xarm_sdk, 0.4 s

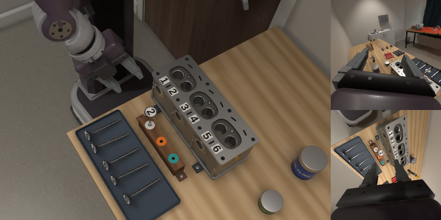R 341 -231 244, 27 43 -86, 24 84 50, 46. L 408 97 353, 83 -55 -7, -55 -77 -32, 94. Camera 726 -488 927, -35 35 -87, 62 78 7
right.set_servo_cartesian([341.1, -230.7, 244.5, 150.1, 7.0, 160.1])
right.set_gripper_position(414)
left.set_servo_cartesian([408.5, 96.8, 353.2, -103.0, -70.7, -111.5])
left.set_gripper_position(850)

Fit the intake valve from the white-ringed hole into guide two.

right.set_servo_cartesian([358.4, -200.9, 214.4, 160.3, 14.6, 184.9])
left.set_servo_cartesian([408.5, 96.8, 353.2, -102.9, -70.7, -111.7])
